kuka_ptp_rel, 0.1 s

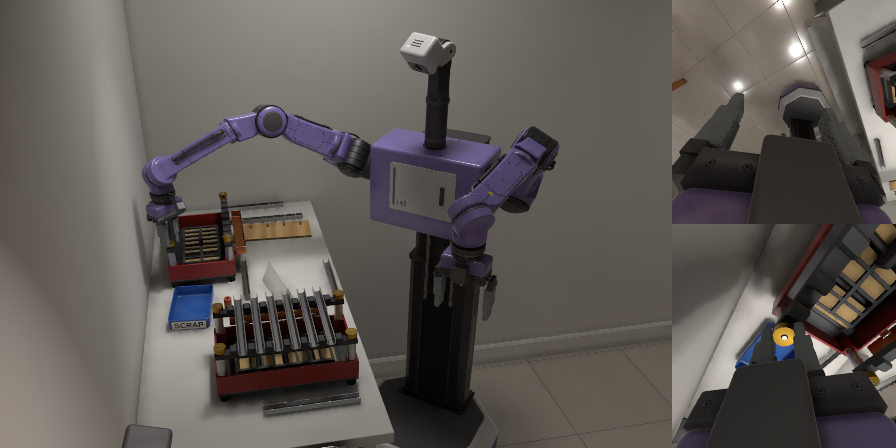R joints 135 38 -15 58 9 -82 86, 517 -604 1036, 0 1 -100, -100 9 0, 25. L joints 141 18 17 64 5 -97 36, 601 301 1162, 0 0 -100, 0 -100 0, 94. Torso joints 783. Base. Camera 1759 678 1975, -76 -45 -46, -50 86 -1

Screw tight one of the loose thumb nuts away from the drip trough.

R: PTP_REL {A1 -0.28, A2 -1.00, A3 -1.64, A4 0.15, A5 2.18, A6 0.33, A7 10.86}
R: GRIP(0.2)
L: PTP_REL {A1 0.05, A2 -0.01, A3 0.00, A4 0.02, A5 0.02, A6 -0.04, A7 0.03}
